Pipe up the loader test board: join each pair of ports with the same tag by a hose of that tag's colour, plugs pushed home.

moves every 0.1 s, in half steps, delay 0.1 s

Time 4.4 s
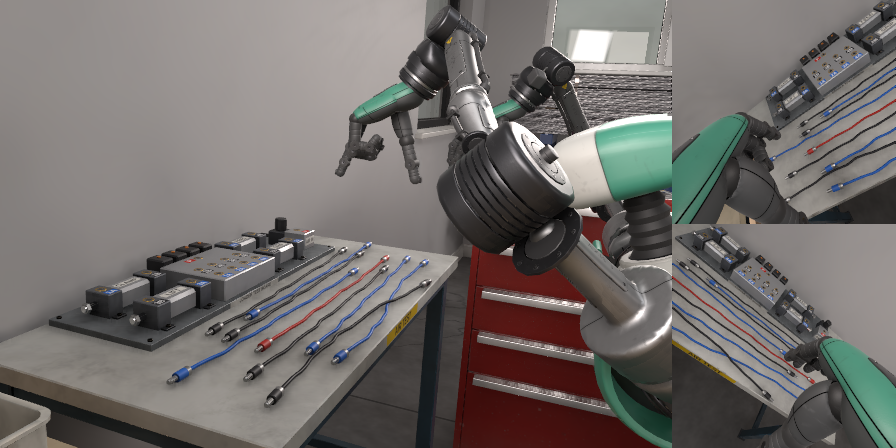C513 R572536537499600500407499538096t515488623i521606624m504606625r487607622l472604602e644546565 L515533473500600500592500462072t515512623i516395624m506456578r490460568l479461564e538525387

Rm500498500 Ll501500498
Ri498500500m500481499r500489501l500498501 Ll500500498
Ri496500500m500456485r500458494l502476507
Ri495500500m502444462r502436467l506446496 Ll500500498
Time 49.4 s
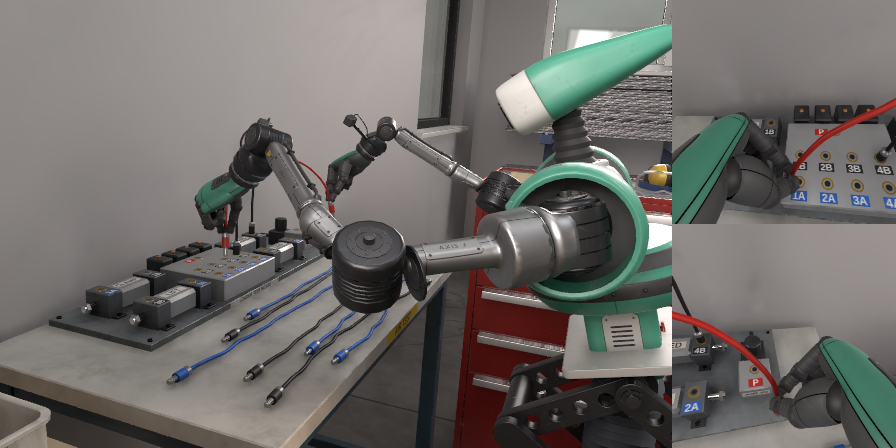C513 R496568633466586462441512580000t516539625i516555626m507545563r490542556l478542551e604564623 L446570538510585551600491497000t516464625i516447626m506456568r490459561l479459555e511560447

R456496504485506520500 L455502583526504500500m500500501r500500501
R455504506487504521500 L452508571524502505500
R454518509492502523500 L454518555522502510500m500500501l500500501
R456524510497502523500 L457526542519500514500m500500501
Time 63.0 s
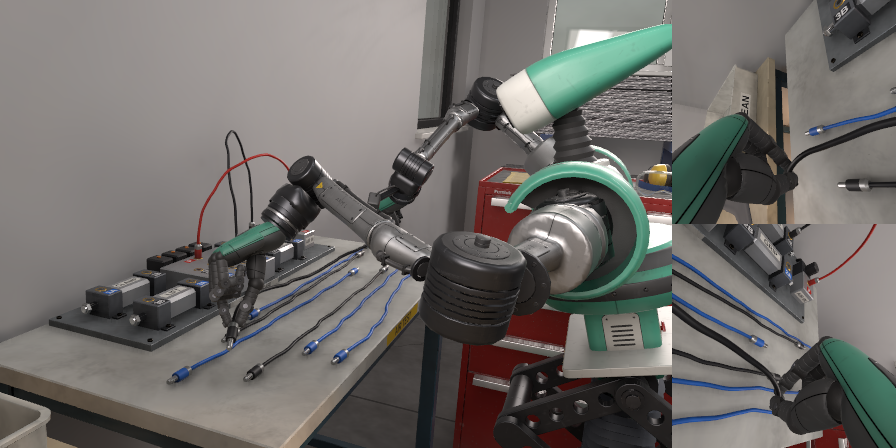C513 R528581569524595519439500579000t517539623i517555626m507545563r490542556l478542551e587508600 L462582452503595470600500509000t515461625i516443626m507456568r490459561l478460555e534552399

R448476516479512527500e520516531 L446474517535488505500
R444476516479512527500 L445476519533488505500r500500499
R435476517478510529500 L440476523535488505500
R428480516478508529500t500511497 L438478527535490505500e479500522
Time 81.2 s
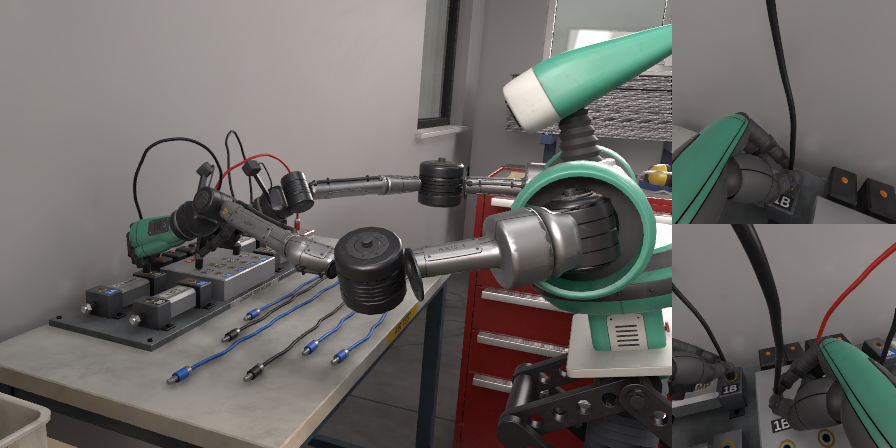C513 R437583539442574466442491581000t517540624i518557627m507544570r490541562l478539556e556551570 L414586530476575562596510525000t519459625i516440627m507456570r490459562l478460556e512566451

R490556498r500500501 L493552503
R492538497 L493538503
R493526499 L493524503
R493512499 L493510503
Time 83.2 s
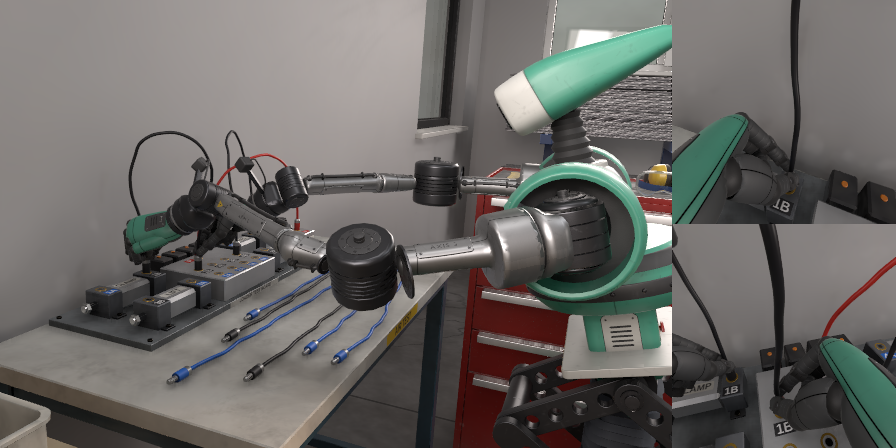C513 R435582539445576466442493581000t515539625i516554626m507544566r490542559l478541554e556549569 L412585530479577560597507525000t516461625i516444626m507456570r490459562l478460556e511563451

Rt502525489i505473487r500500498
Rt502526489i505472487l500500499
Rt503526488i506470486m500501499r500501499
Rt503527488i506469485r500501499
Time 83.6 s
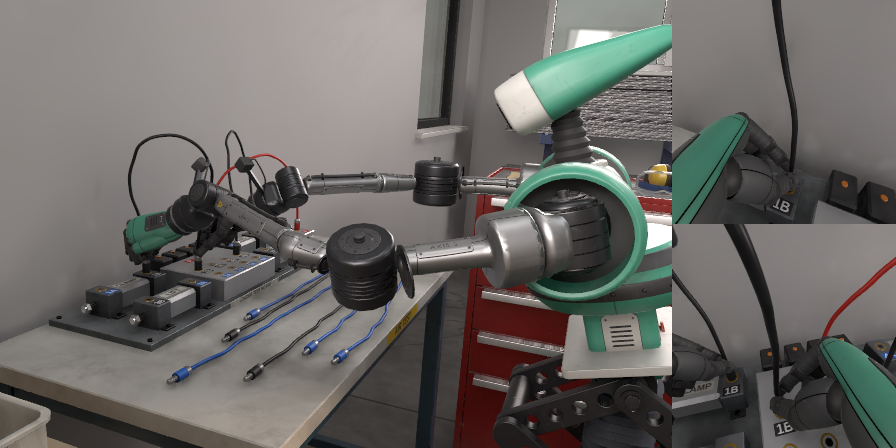C513 R435582539445576466441494581000t516539624i516555626m507544565r490542557l478541552e556549569 L412585530479577560597507525000t516461625i516444626m507456570r490459562l478460556e511563451

Rt503528487i506468484m500501499l501500499
Rt503529487m500500499
Rr500500499l500501499
hold
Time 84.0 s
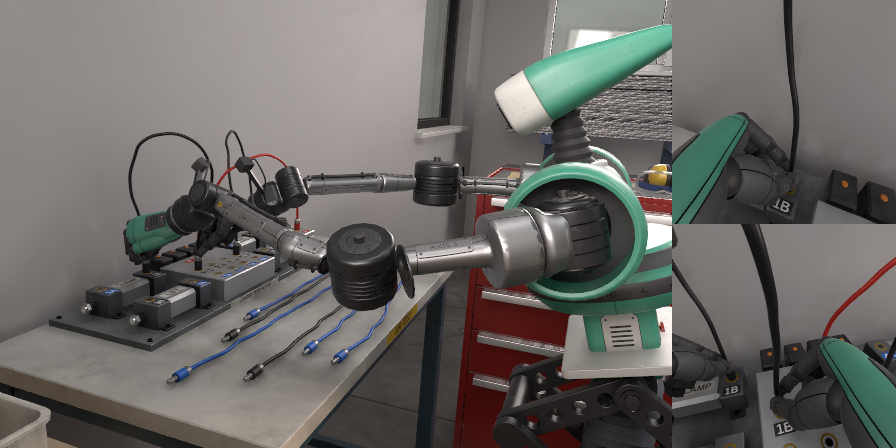C513 R435582539445576466441494581000t516539624i516555626m507545563r490543557l478541551e556549569 L412585530479577560597507525000t516461625i516444626m507456570r490459562l478460556e511563451

Rm500500499
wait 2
Lr500500501
Rt502522490i505475488m500500502r500500501l501499501 Lt499494498i501507498m500500501l501500501
Rt500505497i501493496m500499506r500499504l501497503 Lt499503499i500498499m500500503r500500502l500500502
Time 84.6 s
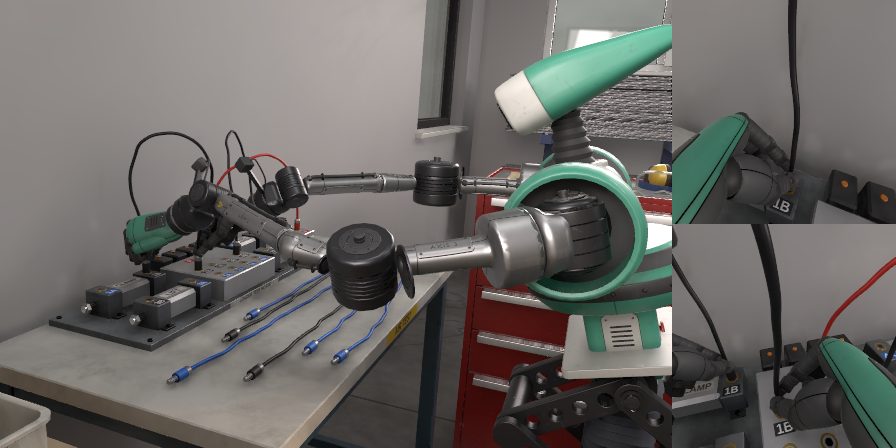C513 R435582539445576466441494581000t516539625i516555626m507545563r490543556l478542551e556550569 L412585530479577560597507525000t516461625i516444626m507456570r490459562l478460556e511563451

Rt499489500i499510499m499499511r500498508l501498507 Lt498511499i499490499m500500504r500501503
Rt499485500i499513499r500499505l500499504 Lt499513499i499489499r500501503l500500502
Rt500484501i499513499l500500503 Li499490500
R503500501t500492500i499508500m500500502r500500502l500500502 L501502497i500495500
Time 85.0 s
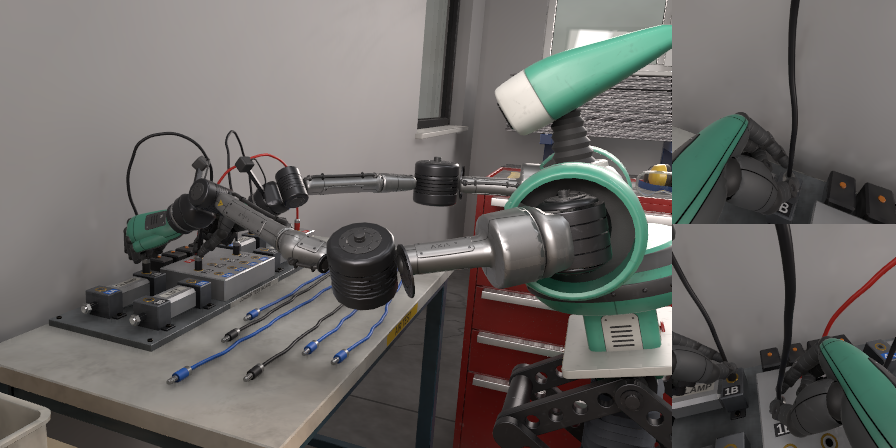C513 R436581539445576466441493581013t515527624i515566625m506544574r490541563l478540557e556549569 L413584530479576561597508525013t515473624i515433625m507456574r490460565l478460558e511563451

Rt501498500i500502500 Lt500501500i500499500l500501501
Rt500501500
R505496502r500500502l501500501 L504496494
R513490505t500501500 L508490488
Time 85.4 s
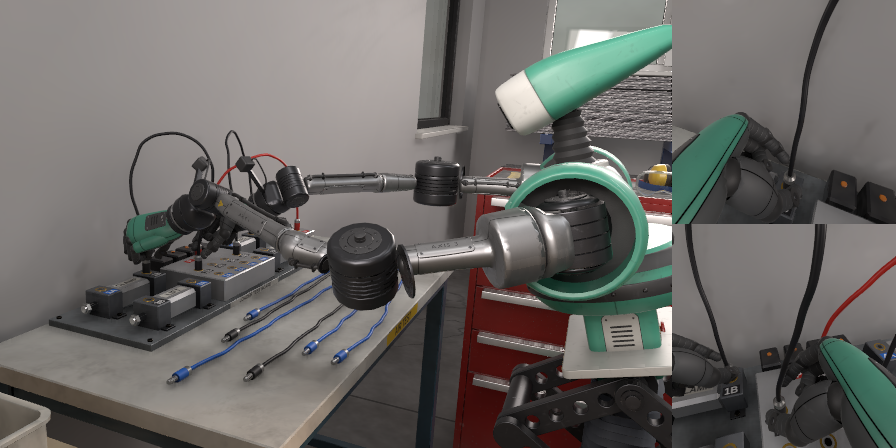C513 R436582539445576466442493581016t515525624i515568625m506544574r490541565l478539559e556549570 L413584530479577561597508525015t515474624i515432625m507456574r490460566l478461559e511563450

R523482508502498499500r500499501 L519482479498500501500
R534478507503498497500 L532478469496502500500
R544474501507498495500 L551476461491504499500
R552472495509498492500e513472536 L570474455488504498500
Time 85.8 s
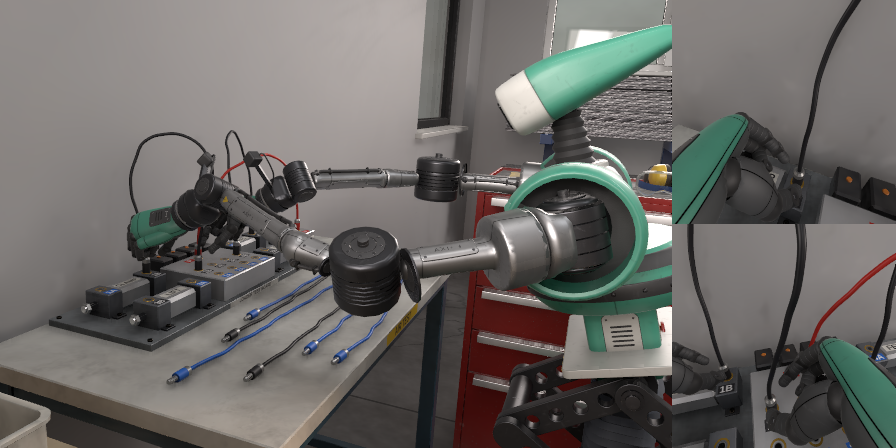C513 R442578541446578467441493580016t515525624i515568625m506544574r490540566l479539559e558547578 L418581524479578559597508524015t515474624i515432625m507456574r490460566l478461559e512563440

R558474488511496491500e513468531 L586474452485504500500
R560476483514494487500 L595478453482506499500
R562480482516494487500 L595480453480506498500
R560482487516494487500 L591482454478506499500e525478437
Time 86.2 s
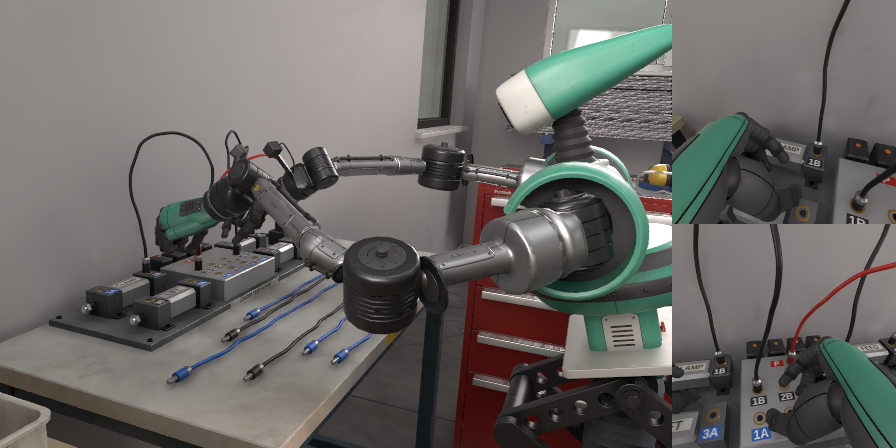C513 R456573538454585474437489577016t515525624i515568625m506544574r490540566l479539559e561541584 L438575512480585549597512519015t515474624i515432625m507456574r490460566l478461559e517562424

R560486498519494483500 L577488456474508500500
R560492513522494480500 L562492458471510499500
R559498527524492479500e517472523 L548496460469510498500
R560504539527492477500 L535502459464510498500
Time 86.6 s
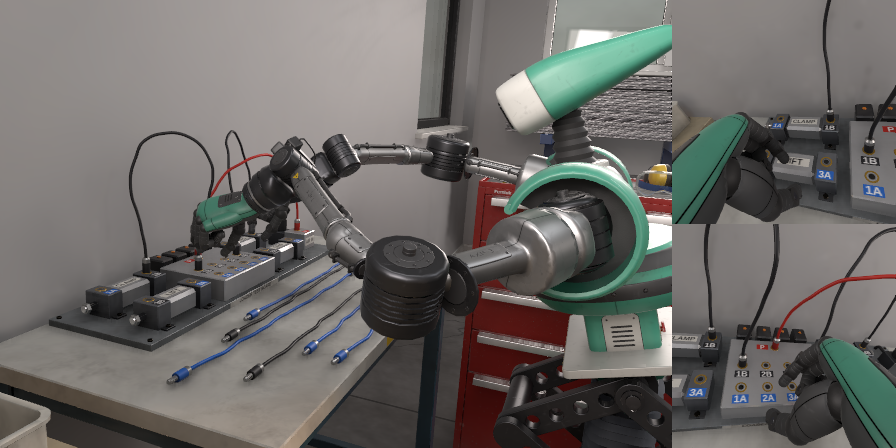C513 R468571539465592484433487573016t515525624i515568625m506544574r490540566l479539559e564536589 L451574503481592534598516512015t515474624i515432625m507456574r490460566l478461559e521558414

R560506544528492475500 L526506460462510499500
R559508546528492475500 L525504463463510501500
R559508546528490475500 L525506461463510501500
R560508548528490475500e524478525 L525506461462510499500
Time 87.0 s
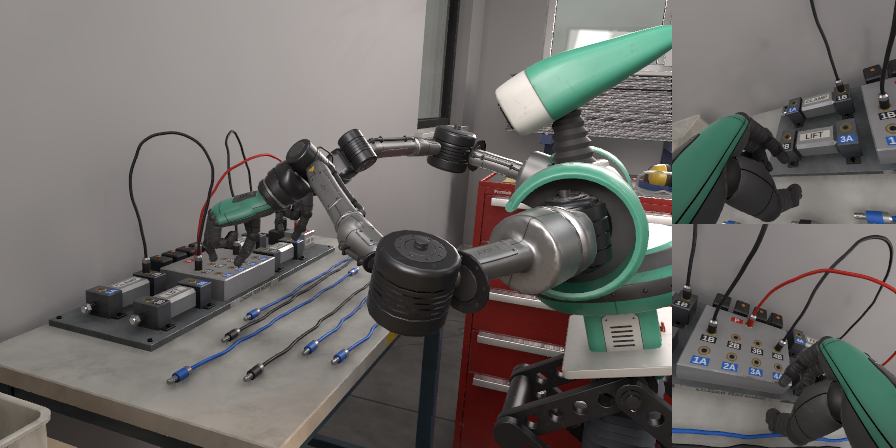C513 R481573549482598502427485566016t515525624i515568625m506544574r490540566l479539559e569532595 L457575494482598509598518500015t515474624i515432625m507456574r490460566l478461559e523556412

R562508547528492475500 L525506463463510501500
R561510546529492477500 L525506461463510501500
R561512546529490477500 L525510461462510499500
R559512546528492475500 L525510461463510501500
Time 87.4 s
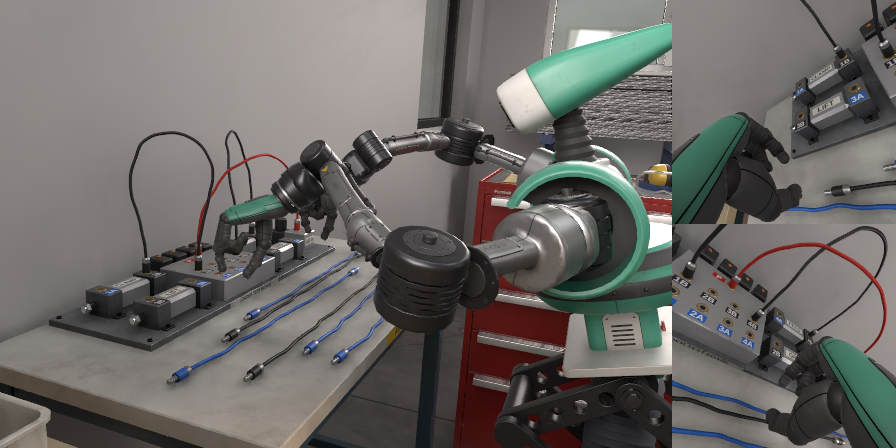C513 R496575560498597523420485558016t515525624i515568625m506544574r490540566l479539559e574529600 L462577484481597484598517488015t515474624i515432625m507456574r490460566l478461559e524554410

R559518546528492475500e521486517 L527516462463510501500
R561522546527492477500e521490519 L527522462465510500500
R565528544527492477500e522494521 L526528460465510500500
R565534544528492475500e518496516 L528532460463510501500
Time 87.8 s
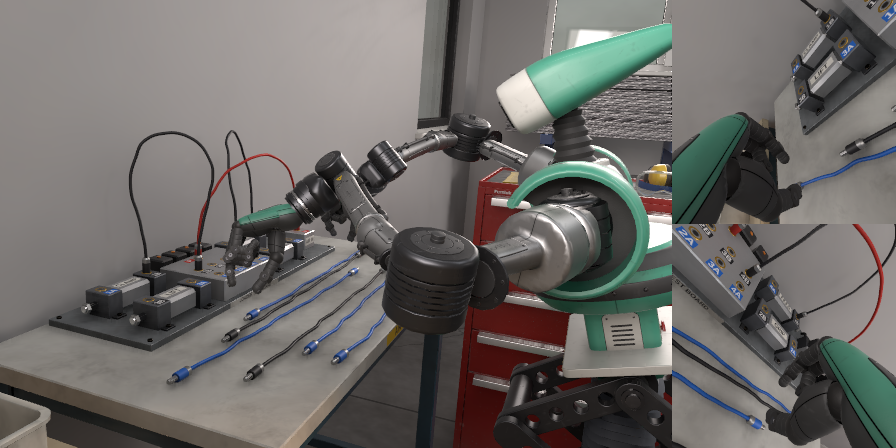C513 R509580571513590542414489550015t515525624i515568625m506544574r490540566l479539559e579527605 L468581474478589460596513476015t515474624i515432625m507456574r490460566l478461559e527554406

R563532545528492475500e522478510 L528534460463510501500
R563534545527492477500e517478504 L528536460465510500500
R557540541525492478500e511490504 L525540463467508499500
R547544534524492479500 L520544472470508500500
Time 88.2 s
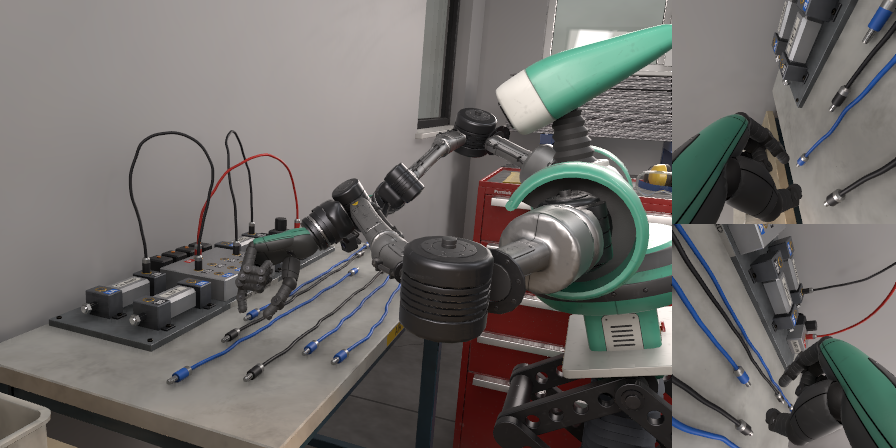C513 R524587581524576561410495543015t515525624i515568625m506544574r490540566l479539559e582524607 L474588465473575440594506466015t515474624i515432625m507456574r490460566l478461559e531555402

R531544526520494485500 L511544480477506501500
R518542516513496490500 L506542489483504501500
R508532508508498492500 L500534496489504500500
R501524502 L497524499494502501500
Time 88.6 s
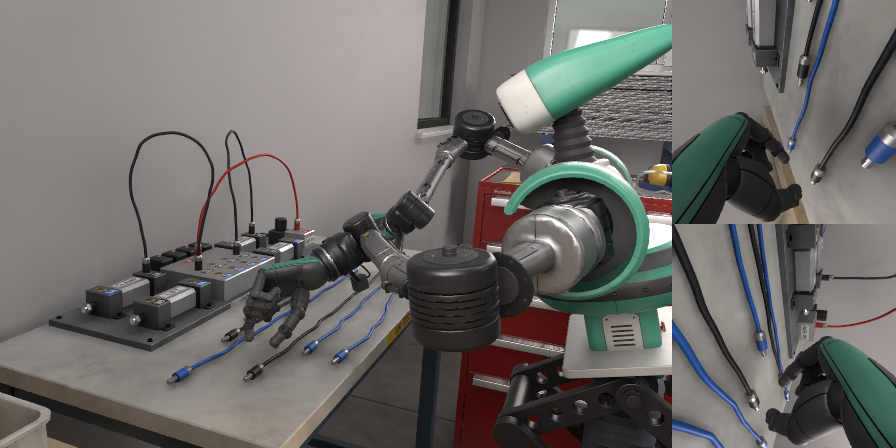C513 R530596587529564571408499538015t515525624i515568625m506544574r490540566l479539559e581526606 L476597461470564429592501462015t515474624i515432625m507456574r490460566l478461559e531557402

R498514501502500499500 L498512501
hold
hold
hold
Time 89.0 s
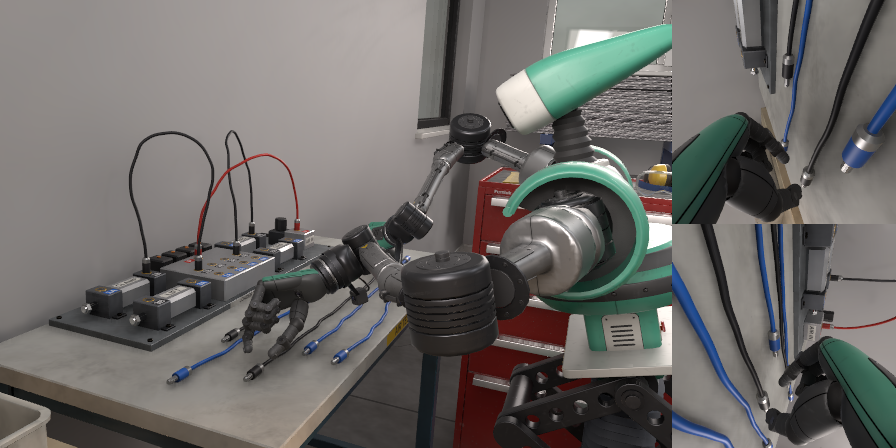C513 R530598587530563572408500538015t515525624i515568625m506544574r490540566l479539559e580528606 L475599461470563428592500461015t515474624i515432625m507456574r490460566l478461559e531558403

R500510500t500504500i500496500 L502510499499502498500t500496500i500504500
R498522501500502500500t500505500 L503522501i500505500
R498526501i500496500 L503528501500502500500t500496500i500505500
R498524501t500504500i500496500 L501526502t500497500i500505500
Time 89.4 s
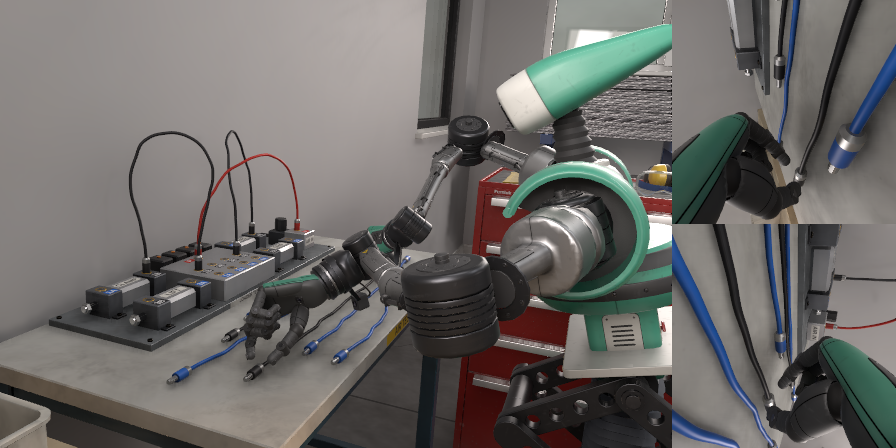C513 R529603587530563571408500539009t515530624i516565625m506544574r490540566l479539559e578530605 L476604461469563429592500460008t515470624i515437625m507456574r490460566l478461559e531559403

R500518500t500504500i500496500 L502518499t500497500i500505500
R502512499t500504500i500495500 L502512499t500497500i501505500
Rt500504500i500495500 Lt500497500i501506500
Rt501504500i501494500 Lt500497500i501507499
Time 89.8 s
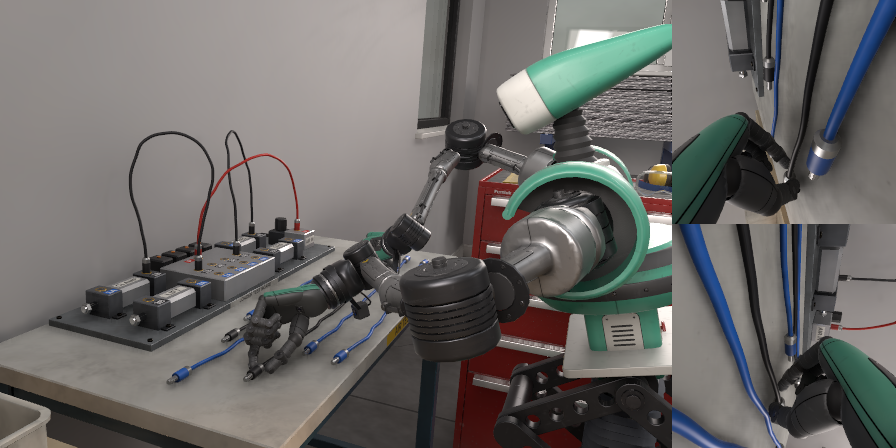C513 R529604587530563572408499539004t515534624i515562626m506544574r490540566l479539559e577531605 L476605461468563429592501460004t515467624i515440627m507456574r490460566l478461559e531560403

R503508501t500504500i501492499 Lt500497500i501508499
Rt500504500i501491499e499496498 Lt500496500i501509499
Rt500505500i501491499
Rt500504500i501490499 Lt500496500
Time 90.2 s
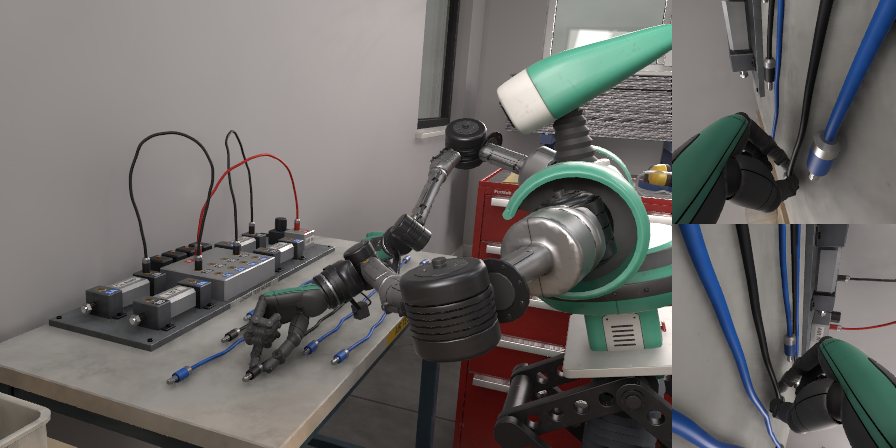C513 R529604587529563572408498539000t515539624i515560627m506544574r490540566l479539559e577530605 L476605461468563429592501460000t515463624i516443627m507456574r490460566l478461559e531560403

R503502501497500497500t500505500i502489498 L500500500501500497500t500498500
R503494501493502499500t500505500i502488497 L500492500505498496500t501493498i503515496l501500499
R498480501490506502500t500507500i502488497 L497478499508496494500m500500498r500500498e502482495
R494466501487510506500t500506498i502488497 L493464499513494494500i502513496l501499498
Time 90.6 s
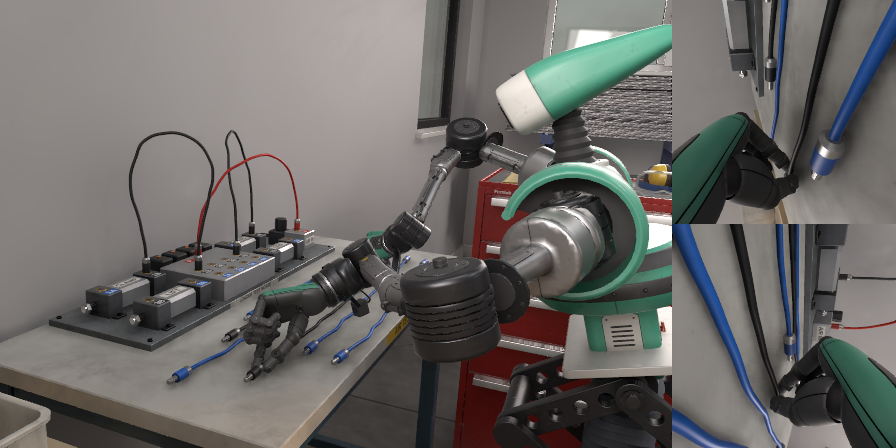C513 R529602587531567568409500542000t515540626i516557627m506544574r490540566l479539559e579530606 L475602461471567431592500462000t516463624i517445627m507456573r490460565l479461559e531558402

R488458503484516509500t501514494i503480493m500500497r500501498l500500498 L488456498517490495500m500500497r500500497
R482456503481520512500t502524490i505471488r500500497 L484454498521488493500m500500497l500500498
R476456506480522513500t502528489i506471487m500500497l500500497 L478454501525486493500m500500497r500499498l500500498
R476458506478524514500i506471487m500500497r500500497 L476456500525484493500r499499498
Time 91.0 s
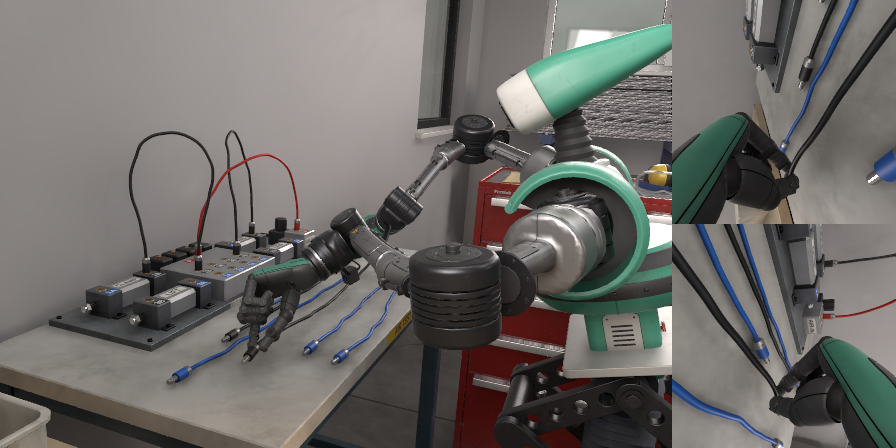C513 R525593587533579552416499555000t515540626i516556627m506544571r490540563l479540557e583528609 L472593461481579441596501471000t516464624i516446626m507456569r491459562l479461556e532555401

R476460504478526516500t502528489i506470486m500500497r500500497l501501498 L477458497525484493500m500500498l500499498
R474462505480526515500t502528489i506469486m500500497r500500497l501501498 L475460498525486493500r500499498
R474466505481524517500t502529488i506468485m500500497r500500497l501501498e505492502 L475464498526486495500
R473470503480522519500m500500497l500500498 L473468498528486494500
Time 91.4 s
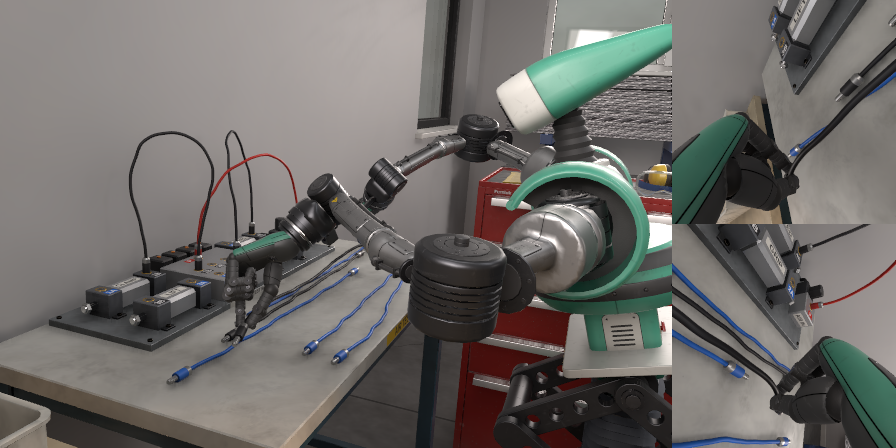C513 R519585587531589533428499570000t515541626i516557627m506544567r490540560l479541554e585527610 L467586462491589456598501482000t516464624i516446626m507456568r490458560l479460555e532553401

R470474502481522521500i506467484m500500497r500501497l500500498 L471472497529488496500
R468476503482522523500t502530487i506466484m500500497l500500498 L471474497530488498500
R468478503482522523500m500500497 L471478497530490498500
R470480502482520525500t502531486i506465483m500501498r499501499l500501499 L471478497530490498500
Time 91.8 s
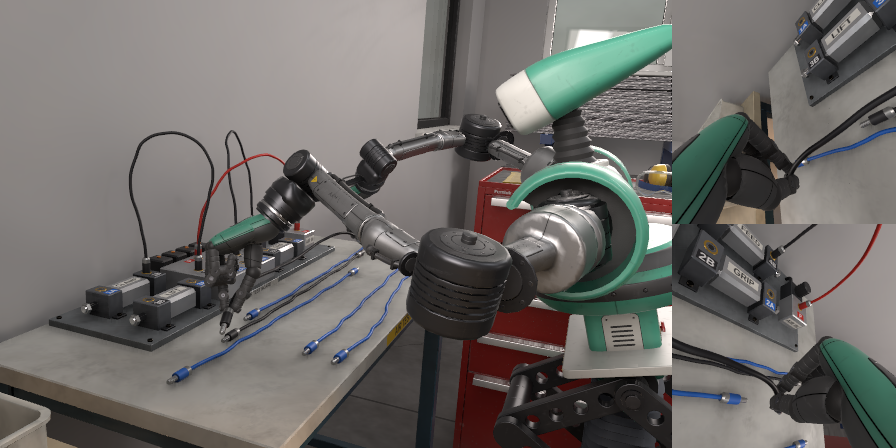C513 R512581587518597515441498581000t516541626i516557627m506544564r491541557l479541552e586527611 L460581462497597476600501490000t516464624i516446626m507456568r490458560l479460554e532552400

R468480501482520525500 L469480498530490498500
R466480502482520525500t503532485i507464482m500501499r499501499 L469480498530490498500
R462482499482520525500r500501499l500501499 L465480500532490497500
R457482497483518527500t503533485i507463482e497500497 L462480503533492497500
